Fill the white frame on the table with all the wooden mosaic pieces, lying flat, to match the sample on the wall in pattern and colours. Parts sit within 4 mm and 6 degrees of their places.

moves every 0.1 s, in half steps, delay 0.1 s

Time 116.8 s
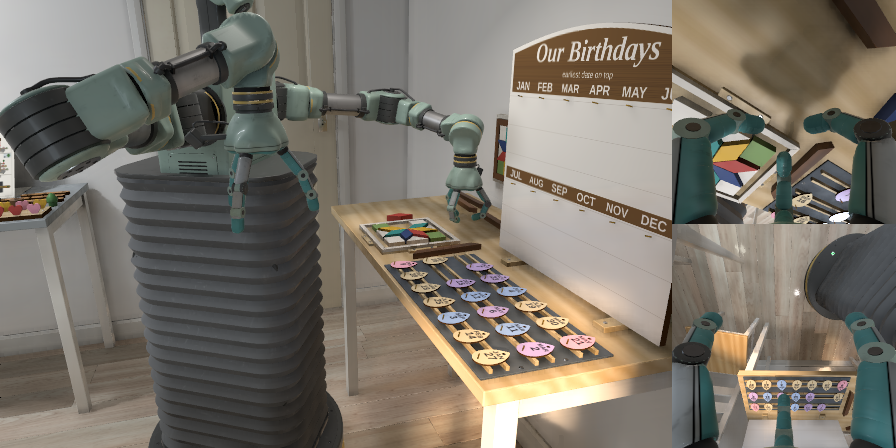C518 R468554435500600500528500596142t500418647i571541647m429541647e416518393 L582606570500600500598500483047t500532633i527484632m473484632e536533623

hold
L497498503 B500500499
L496498507 B500500498
L495498512 B501500496
L494498516500498500500 B501499495
L493498519500496500500 B502499494
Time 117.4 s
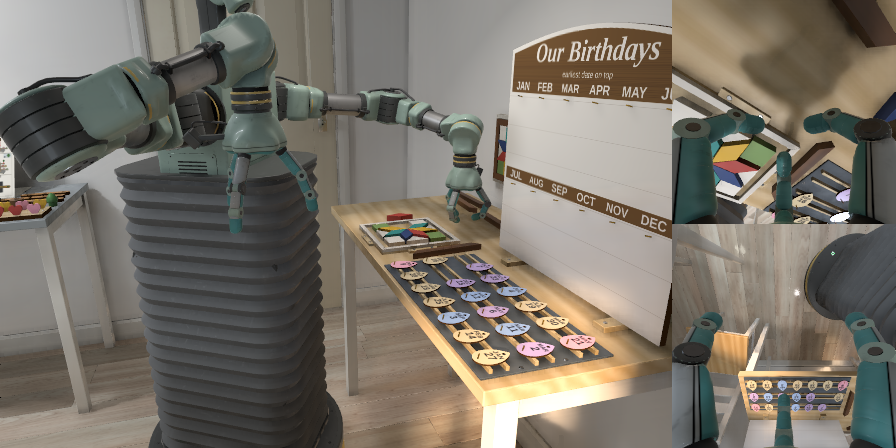C518 R467554435500600500529500596142t500418647i571541647m429541647e416518393 L582606570500600500598500482047t500532633i527484632m473484632e536533623

L492498523 B502499492
L489496528500496500500 B502499490
L489498533500496500500 B502499489
L486496538500494500500 B503499488
L485498540500494500500 B503498487
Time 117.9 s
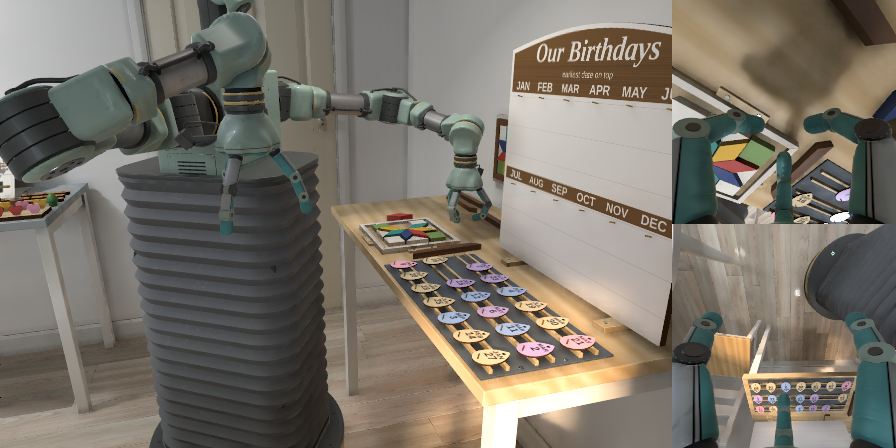C518 R465554432500600500532500595142t500418647i571541647m429541647e412518393 L582606570500600500598500482047t500532633i527484632m473484632e538533623

L484498543500492500500 B504498486
L484498546500492500500 B504498484
L483496550500492500500 B504498483
L482498555500492500500 B504498482
L479496559500490500500 B504498481
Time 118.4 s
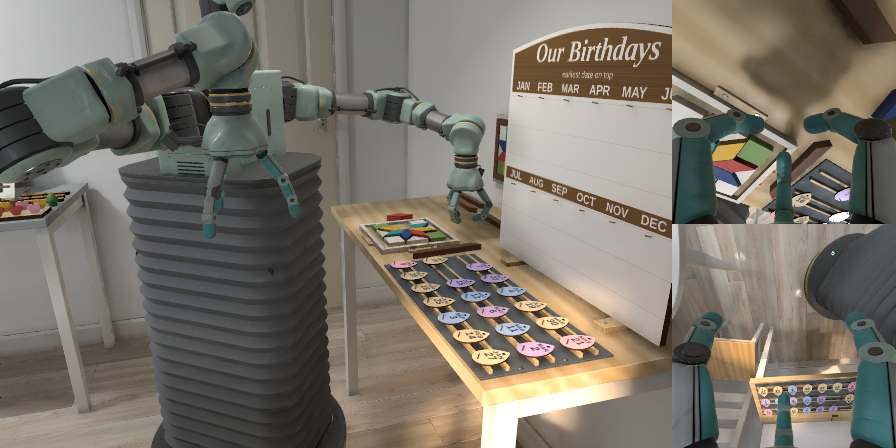C518 R460554429500600500537500593142t500418647i571541647m429541647e406518392 L582606569500600500598500482047t500532633i527484632m473484632e540532624

L479498562500490500500 B505498479
L478498563500490500500 B505498479
L477498564500490500500 B505497478
L475498568500490500500 B505497477
L473496570500488500500 B506497477
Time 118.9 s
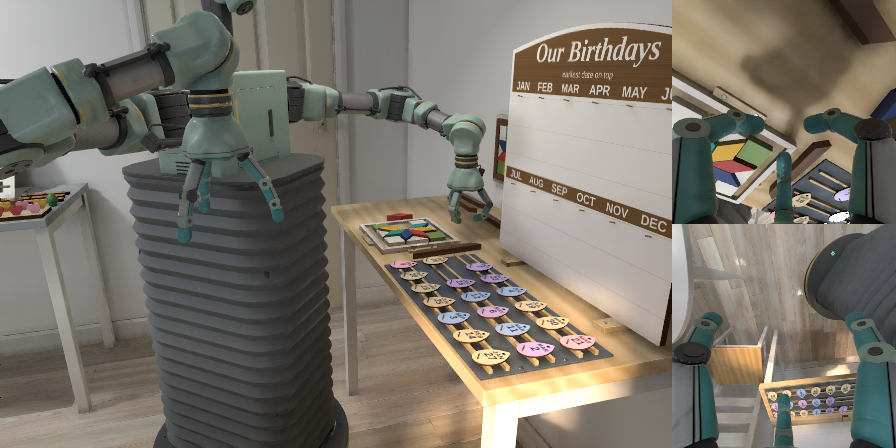C518 R454554425500600500544500590142t500418647i571541647m429541647e397518392 L582606568500600500598500481047t500532633i527484632m473484632e542532625

L475498572500488500500 B506498476
L474498573501488502500 B505497476
L475498574500488500500 B505497475
L473496576500488500500 B506497475
L472496576500488500500 B506497474
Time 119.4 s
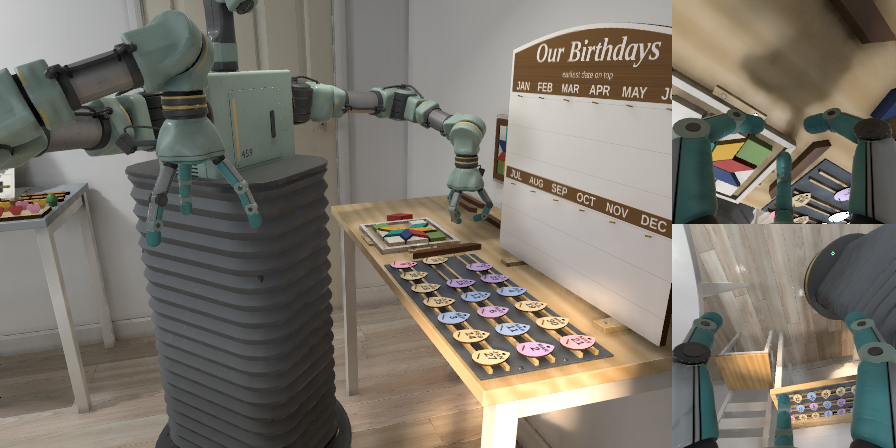C518 R446554421500600500552500585142t500418647i571541647m429541647e386518393 L582606568500600500598500481047t500532633i527484632m473484632e544531626

L473498576501488502500 B506497474
L473498578501488502500 B506497474
L472498578500488500500 B506497474
L473498578500488500500 B506497474
L472498576500488500500 B506497475
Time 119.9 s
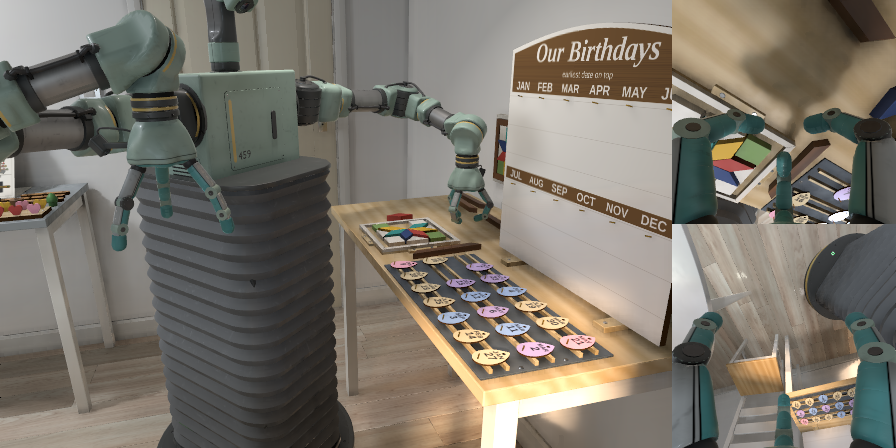C518 R437554417500600500560500580142t500418647i571541647m429541647e375518395 L582606568500600500598500481047t500532633i527484632m473484632e545529625

L474498576500488500500 B506497475
L474498575500488500500 B506497475
L474496574500488500500 B506497475
L474496573500488500500 B505497476
L476496570500490500500 B505498477
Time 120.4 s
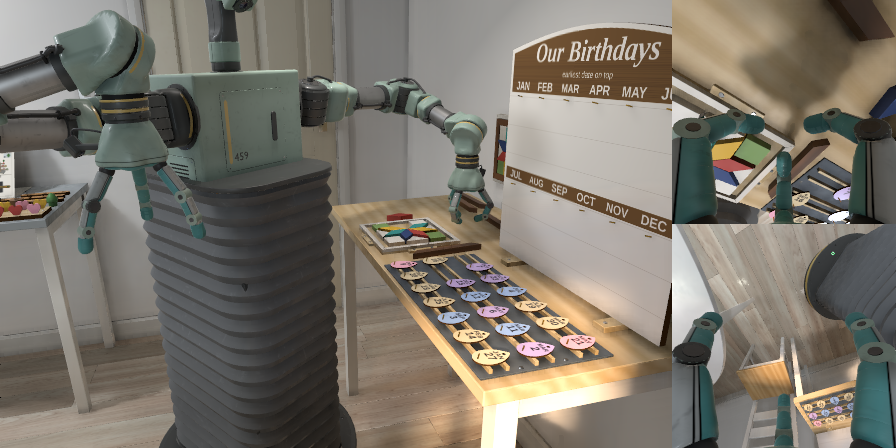C518 R429554414500600500567500574142t500418647i571541647m429541647e365518398 L582606567500600500598500481047t500532633i527484632m473484632e545526624

L476498569500490500500 B505498478
L477498567500490500500 B505497478
L478500564500490500500e459490538 B505497479
L478496560500490500500e458494538 B505498479
L479496558500490500500 B505498480
